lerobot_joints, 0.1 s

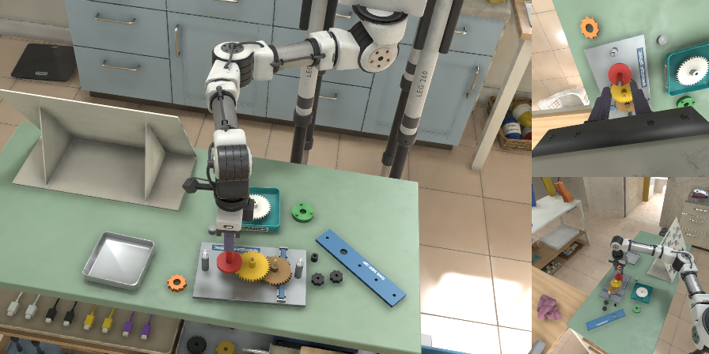R joints 63 91 -83 83 90 -97 -79, 782 -216 983, 0 0 -100, -99 -16 0, 34. Torso joints 672. Base. Camera 1568 -28 2008, -69 -11 -72, -21 98 6
{"j1.pos": 63.0, "j2.pos": 91.0, "j3.pos": -83.1, "j4.pos": 83.0, "j5.pos": 90.1, "j6.pos": -97.1, "j7.pos": -79.0, "grip.pos": 31, "t1.pos": 672.1, "forward.pos": 0.0, "left.pos": 0.0, "turn_left.pos": 0.0}

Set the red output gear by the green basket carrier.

{"j1.pos": 63.1, "j2.pos": 90.6, "j3.pos": -83.4, "j4.pos": 83.4, "j5.pos": 89.5, "j6.pos": -96.7, "j7.pos": -78.9, "grip.pos": 31, "t1.pos": 672.2, "forward.pos": 0.0, "left.pos": -0.1, "turn_left.pos": 0.0}
